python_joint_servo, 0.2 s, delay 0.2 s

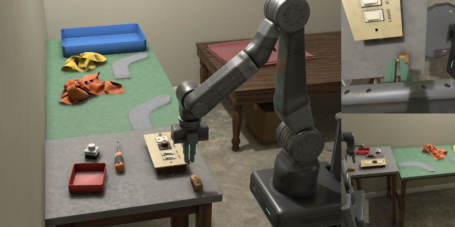R joints -2 19 109 -1 52 93, 409 -58 88, 0 -1 -100, -100 1 0, 8. Torso joints 385. Base. Camera 758 1290 960, -19 -87 -45, -98 22 -1
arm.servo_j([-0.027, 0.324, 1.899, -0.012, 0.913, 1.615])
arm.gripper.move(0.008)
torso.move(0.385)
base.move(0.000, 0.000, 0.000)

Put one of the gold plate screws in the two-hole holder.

arm.servo_j([-0.103, 0.359, 1.989, -0.004, 0.792, 1.686])
arm.gripper.move(0.000)
